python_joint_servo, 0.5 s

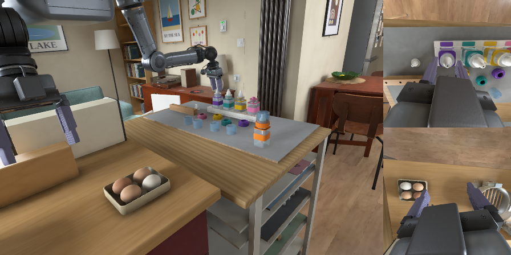R joints -12 -8 20 130 -12 -97 -10, 385 -342 279, 33 -9 -94, -2 -100 9, 94. L joints 1 12 74 85 -43 -84 35, 211 698 154, 8 18 -98, 91 -41 0, 45. Torso joints 714. Base. Camera 805 -491 436, -52 77 -37, 84 53 -7
right.servo_j([-0.201, -0.145, 0.351, 2.274, -0.215, -1.690, -0.175])
right.gripper.move(0.094)
left.servo_j([0.013, 0.209, 1.297, 1.486, -0.757, -1.468, 0.610])
left.gripper.move(0.045)
torso.move(0.714)
base.move(0.000, 0.000, 0.000)

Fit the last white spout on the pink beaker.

left.servo_j([0.112, 0.176, 1.596, 1.549, -0.873, -1.660, 0.417])
